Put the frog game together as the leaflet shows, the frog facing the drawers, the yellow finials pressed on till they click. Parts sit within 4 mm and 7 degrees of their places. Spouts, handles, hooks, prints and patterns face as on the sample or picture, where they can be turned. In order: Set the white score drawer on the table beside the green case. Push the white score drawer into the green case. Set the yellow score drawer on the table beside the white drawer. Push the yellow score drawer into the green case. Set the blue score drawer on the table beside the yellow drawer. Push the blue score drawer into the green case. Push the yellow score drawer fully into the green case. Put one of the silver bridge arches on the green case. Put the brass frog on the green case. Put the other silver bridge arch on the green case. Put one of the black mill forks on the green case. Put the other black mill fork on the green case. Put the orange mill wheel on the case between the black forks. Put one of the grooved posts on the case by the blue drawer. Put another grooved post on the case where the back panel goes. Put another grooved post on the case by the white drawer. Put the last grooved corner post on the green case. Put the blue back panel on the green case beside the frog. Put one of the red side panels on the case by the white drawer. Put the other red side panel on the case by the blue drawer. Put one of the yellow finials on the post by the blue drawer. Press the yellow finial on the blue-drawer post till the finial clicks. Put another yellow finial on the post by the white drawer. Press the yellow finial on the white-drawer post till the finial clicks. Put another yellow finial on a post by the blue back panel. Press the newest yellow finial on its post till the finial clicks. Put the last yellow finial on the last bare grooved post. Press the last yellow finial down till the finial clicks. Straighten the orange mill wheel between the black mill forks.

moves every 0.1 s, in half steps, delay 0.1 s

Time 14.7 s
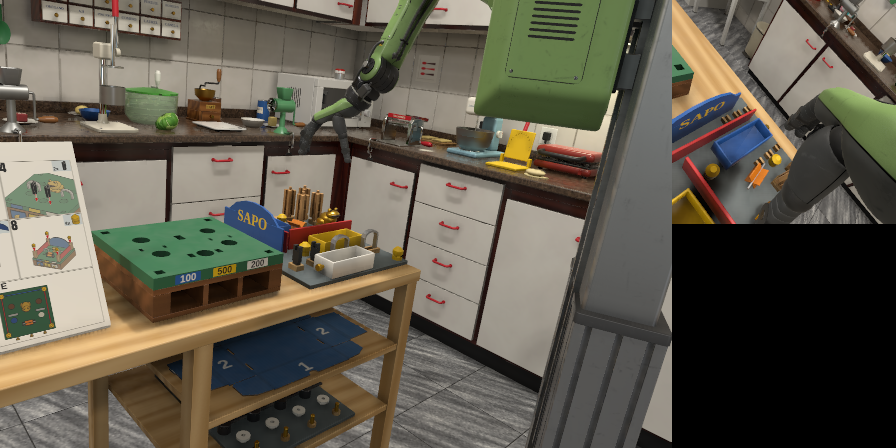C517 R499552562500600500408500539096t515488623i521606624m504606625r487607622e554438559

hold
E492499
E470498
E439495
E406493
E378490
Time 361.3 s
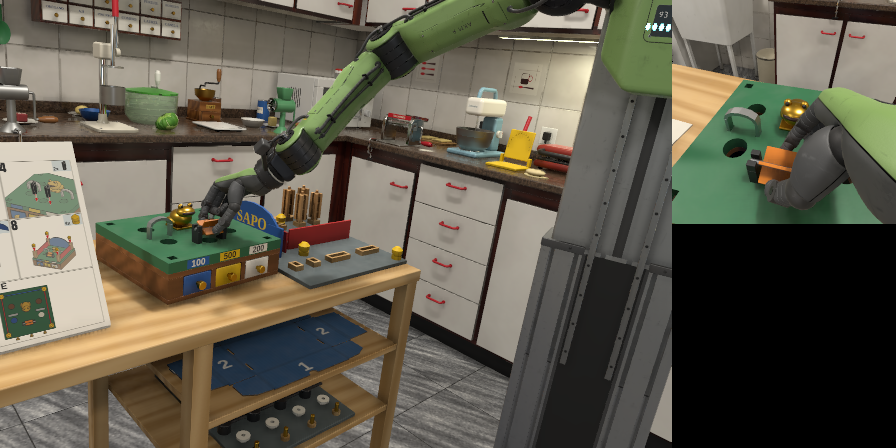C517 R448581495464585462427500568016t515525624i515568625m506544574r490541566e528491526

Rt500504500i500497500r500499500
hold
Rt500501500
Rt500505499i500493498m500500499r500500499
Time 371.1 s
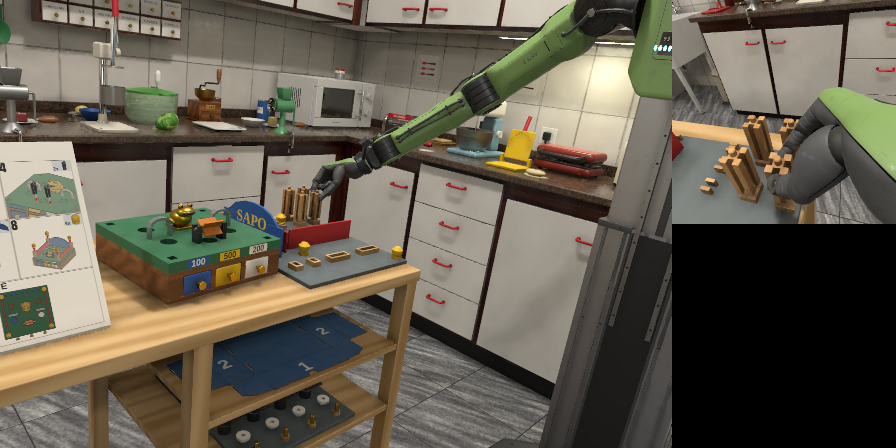C517 R497586602453577456431499572007t515530624i515562625m507543573r490540565e595507594

Rt503530487i505472487m500500497r500500497
Rt503529488m500500497r500500497
Rm500500497r500500497
Rm500500497r500501497
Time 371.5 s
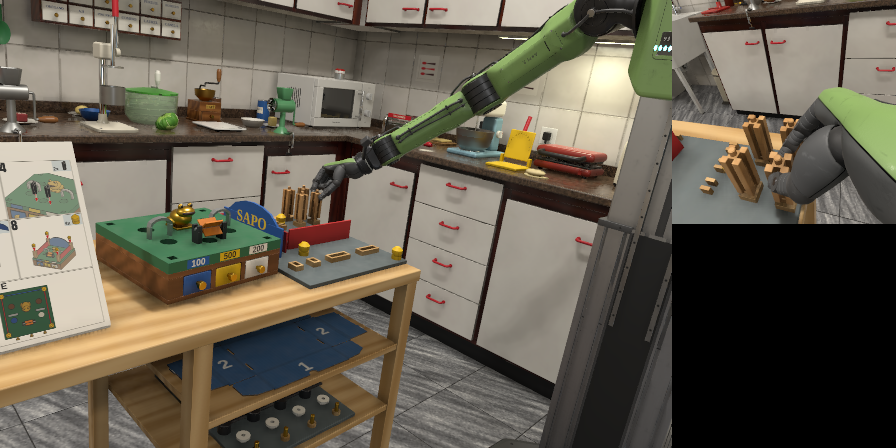C517 R497586602453577456431499572006t515532624i516561625m507544569r490540561e595507594

hold
R500488500t504529488m500500497r500501497
R500474500500500497500
R500460500m500500497r500501498
R500450500499498496500
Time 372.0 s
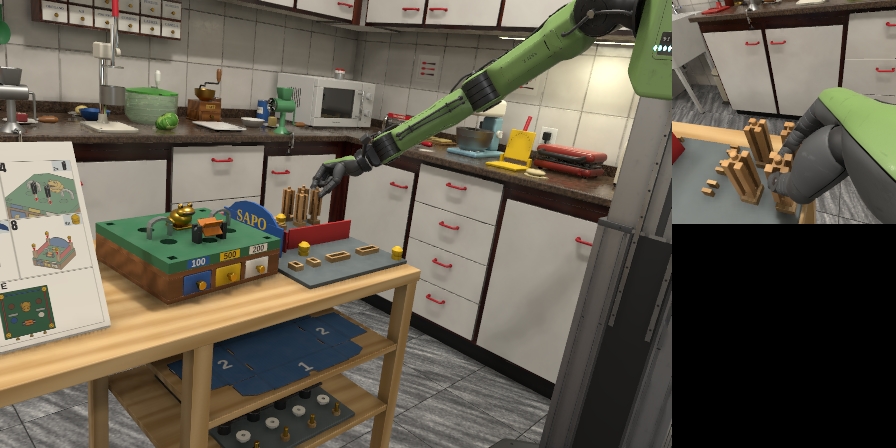C517 R497583602454577456431500572006t515532624i516561625m507544565r490541557e595504597

R499444499500500494500
R497442494503504492500m500501499r500501500
R494448486504510493500
R493456476506514497500
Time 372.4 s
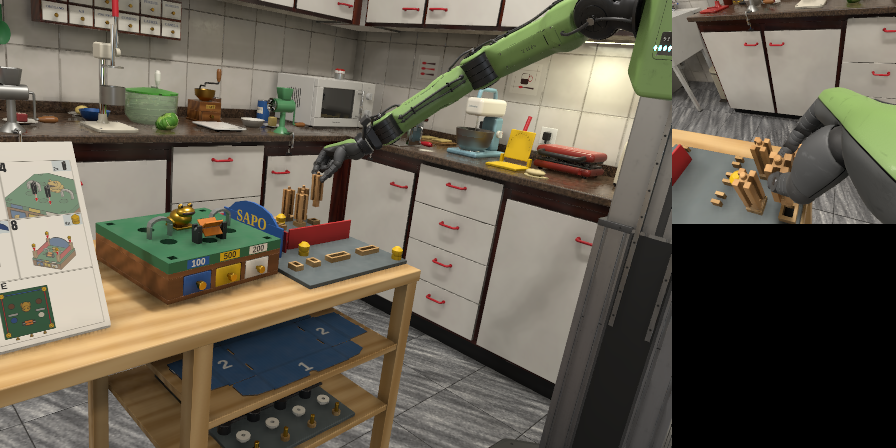C517 R497572602457579457432502573006t515532624i516561625m507544563r490542556e592489604

R496464470508518503500e466442500
R500468469509520506500e469454494
R503468469510520510500e475466492
R507468470511520511500
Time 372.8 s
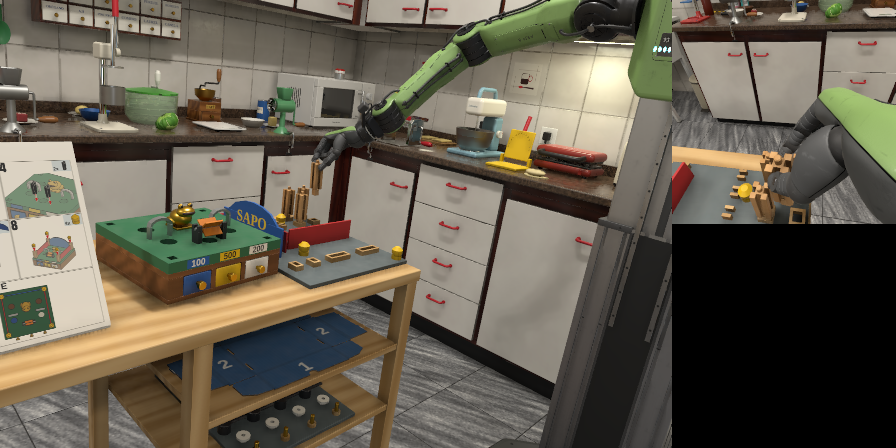C517 R496564597451581467442498581006t515532624i516561625m507545563r490543556e586476605

R511470472510518513500
R514472472510518513500
R517472474509516511500
R518474479507514510500
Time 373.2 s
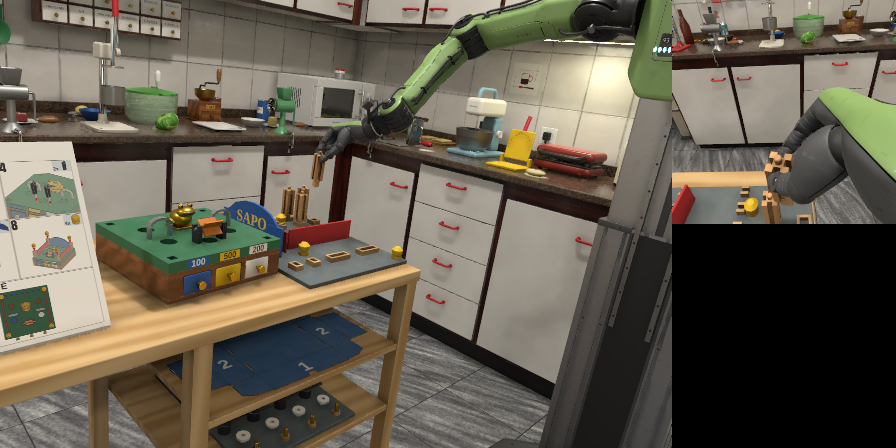C517 R497557591440578481455486588006t515532624i516561625m507545563r490543556e583474604

R517478480507514507500
R517482480504512507500
R513488487501506504500
R504494496501502501500
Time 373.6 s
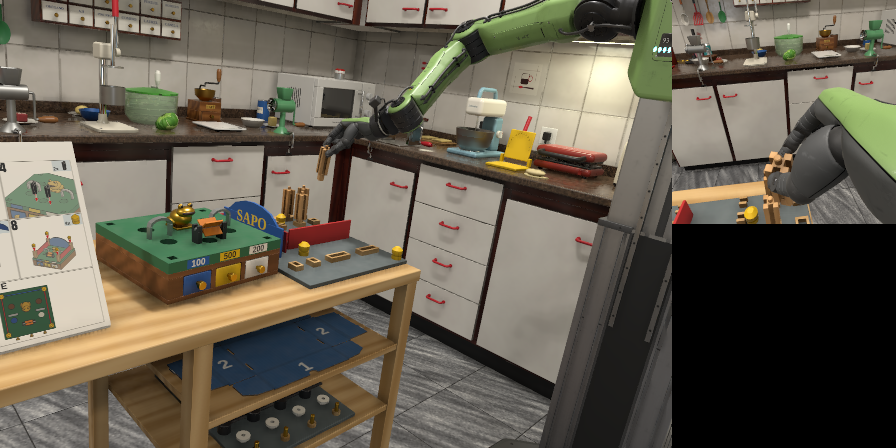C517 R501553587434575491465480591006t515532624i516561625m507545563r490543556e584476604

R500498500
hold
hold
B505500503
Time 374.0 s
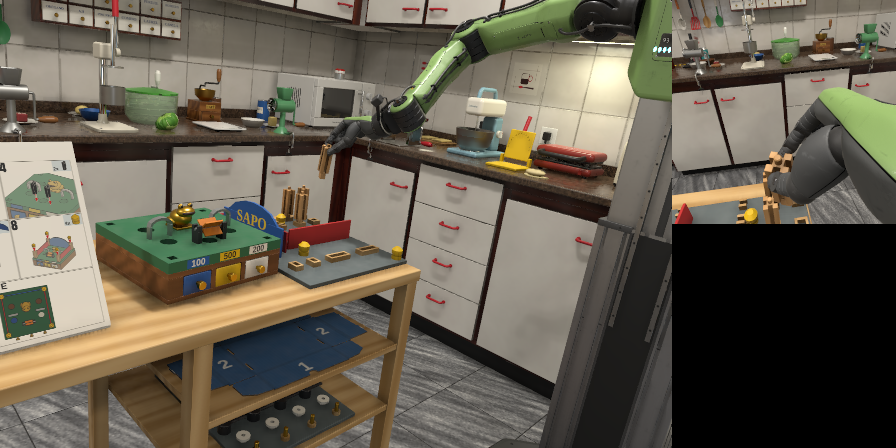C517 R502552586434574493466479592006t515532624i516561625m507545563r490543556e584476604

B514500510
B527500519
B538501527
B548501535
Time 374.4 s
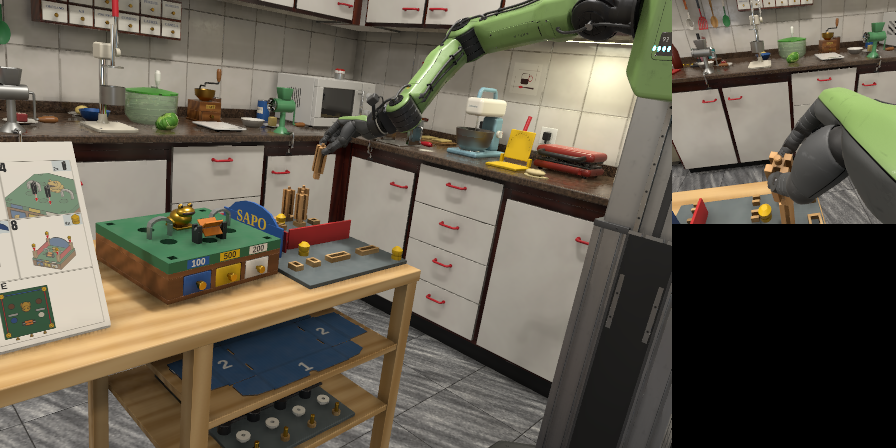C517 R496551579434574490463479591006t515532624i516561625m507545563r490543556e577476597

R495502491 B556502539
B561502543
R500498497 B564503545
B564503546
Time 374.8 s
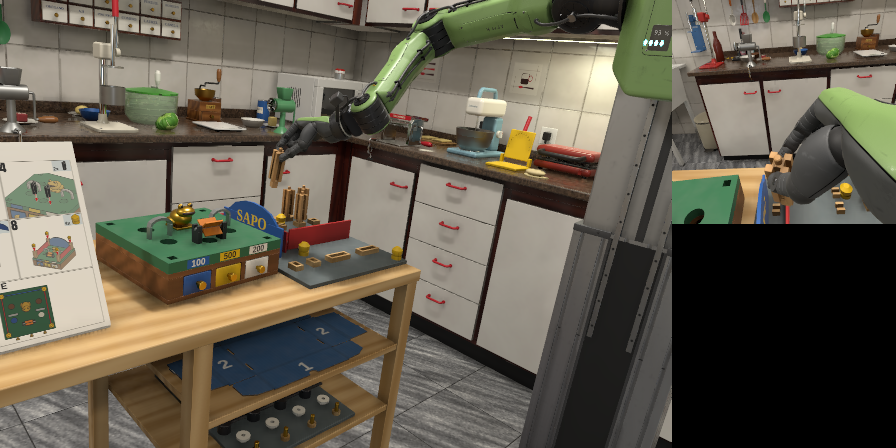C517 R472552540436574483453479586006t515532624i516561625m507545563r490543556e551477570

B563503544
B559502540
B553502536
B544501531
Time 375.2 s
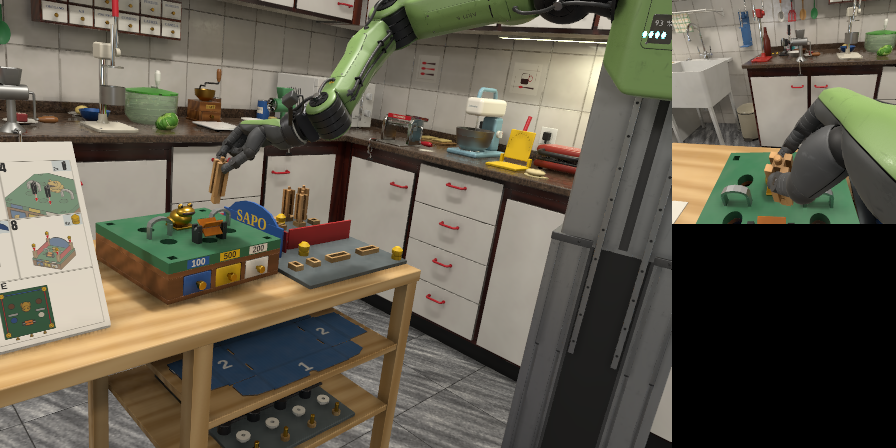C517 R450552494438575475442479579006t515532624i516561625m507545563r490543556e525477534

B533501524
B522501516
R504498509 B510500508
hold
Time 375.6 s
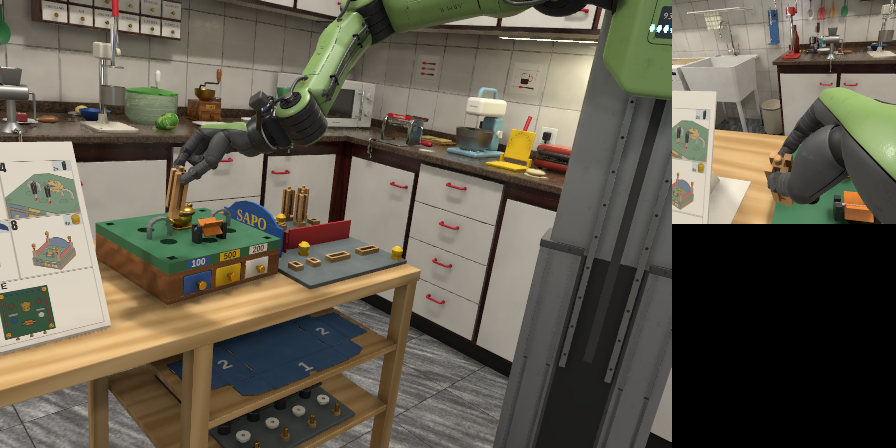C517 R441552466441575470436479574006t515532624i516561625m507545563r490543556e513477513

hold
hold
hold
hold
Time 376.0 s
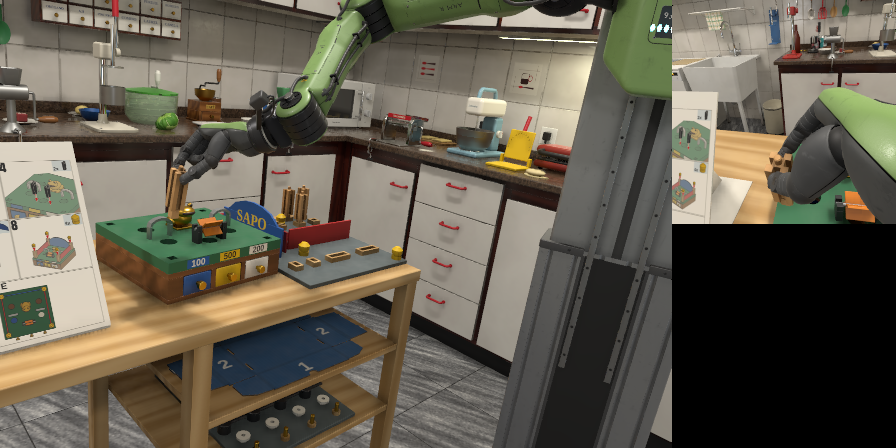C517 R441552467440574470436479574006t515532624i516561625m507545563r490543556e512476512

hold
hold
hold
hold
